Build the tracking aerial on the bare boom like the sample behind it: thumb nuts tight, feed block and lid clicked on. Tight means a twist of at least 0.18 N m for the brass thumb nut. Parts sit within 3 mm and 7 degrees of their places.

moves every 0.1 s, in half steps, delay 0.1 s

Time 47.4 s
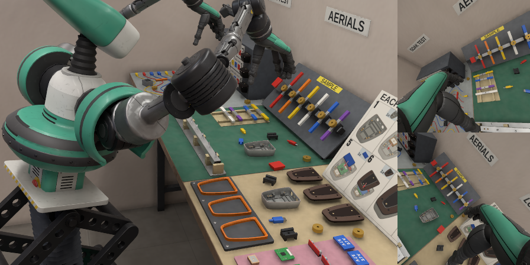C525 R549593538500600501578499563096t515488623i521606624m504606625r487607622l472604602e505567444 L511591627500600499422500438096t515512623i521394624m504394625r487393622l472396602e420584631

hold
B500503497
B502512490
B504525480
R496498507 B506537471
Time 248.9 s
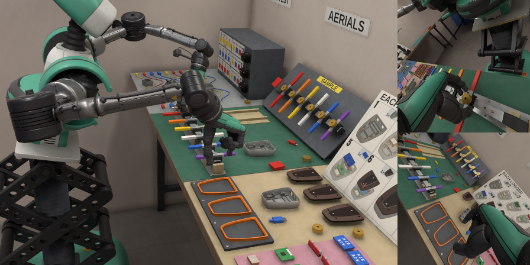C525 R518627486501600500574499567032t515514625i515579625m507544574r490540566l479539559e420594458 L493651623500600500530500595033t515477624i524428625m506429625r490459560l478460555e435593690

L498498500498392500500r500500502l500500502
L496498497500404498500r500500502e444438509
L496498497500414498500
L498498500500426498500r500500501l501500501e472418473
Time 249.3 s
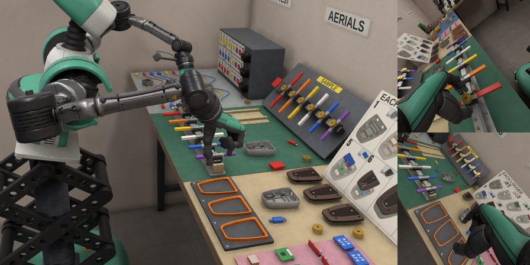C525 R518626486501600500574499567032t515514625i515579625m507544574r490540566l479539559e420594458 L493651623499600500453499588034t515478624i523429625m507429625r490460565l478460558e421584697

L498500500500434500500
L500500500500438500500e493426452
L498500500500436500500l500501501e501458468
L498500498500432500500e512494490
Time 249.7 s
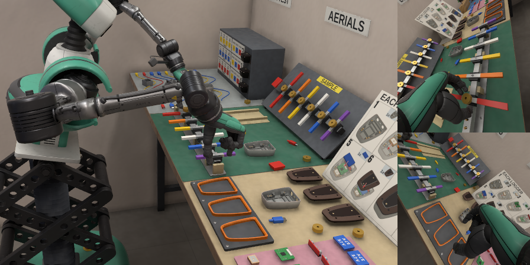C525 R518627486501600500574499567032t515514625i515579625m507544574r490540566l479539559e420594458 L493652623499600500416499555034t515478624i523429625m507428625r490460566l479460559e417567689

L500498498500430498500e524520502
L502500500500424500500e538530500
L502500498500406500500
L501498496500390500500
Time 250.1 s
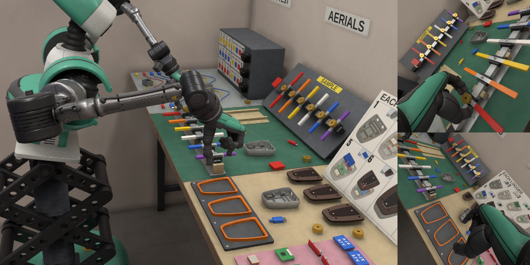C525 R518626486501600500574499567032t515514625i515579625m507544574r490540566l479539559e420594458 L492652623499600500400499506034t515478624i523429625m507428625r490460566l479461560e421569688

L501498496502384498500
L500500498502382500500e570482404
L500502498500382500500
L500502498500382500500
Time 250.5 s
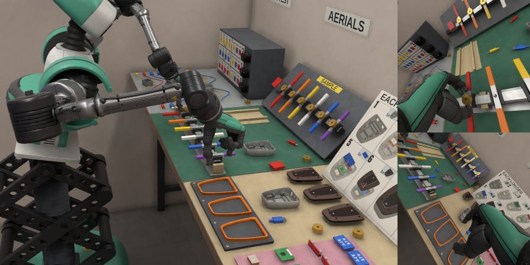C525 R518627486501600500574499567032t515514625i515579625m507544574r490540566l479539559e420594458 L493652622500600499428499431034t515478624i523429625m507428625r490460566l479461560e436566672

L500504498500382502500e559540444
L500502498500396502500
L498502500500440502500
L498500500500480502500
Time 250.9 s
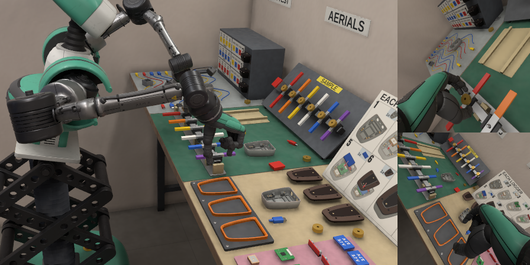C525 R518627486501600500574499567032t515514625i515579625m507544574r490540566l479539559e420594458 L493652622500600499502499400034t515478624i523429625m507428625r490460566l479461560e447572660

hold
hold
L500498500500502500500t500497500i500503500m500503500
L500498498500506500500t500491500i500509500m500509500
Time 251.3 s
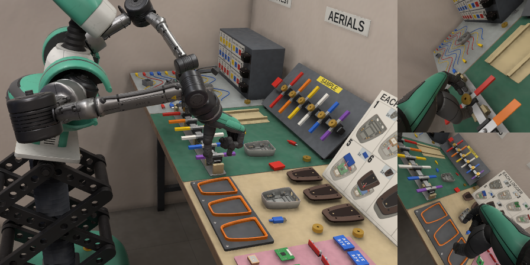C525 R518626486501600500574499567032t515514625i515579625m507544574r490540566l479539559e420594458 L493652622499600499511499401034t515478624i523429625m507428625r490460566l479461560e448573659

L500498500500510500500
L500498500500514500500t501492498i500503499m500503499r500500499l500500499
L500498500500528500500t502482494i499507497m499507496r500500497l501500498
L500500500500548500500t503471488i498513495m499512494l501500497
